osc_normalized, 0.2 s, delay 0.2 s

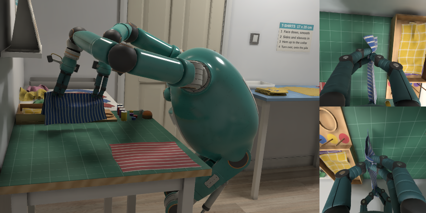R 458 191 142, 24 5 -97, -33 94 -3, 0, tips 0 -11 142, 12 3 142, -12 -2 145. L 601 240 152, 33 7 -94, 32 -95 4, 0, tips 0 0 144, 12 -10 147, -12 -14 144. Base. Camera 215 1538 412, -1 -98 -22, -100 0 6

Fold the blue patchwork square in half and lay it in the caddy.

[0.000, 0.000, 0.000, 0.000, 0.000, 0.000, 1.00, 0.000, 0.000, 0.000, 0.000, 0.000, 0.000, 0.000, 0.000, 0.000, 0.000, 0.000, 0.000, 0.000, 0.000, 0.000, 1.00, 0.000, 0.000, 0.000, 0.000, 0.000, 0.000, 0.000, 0.000, 0.000, 0.000, 0.000, 0.000]
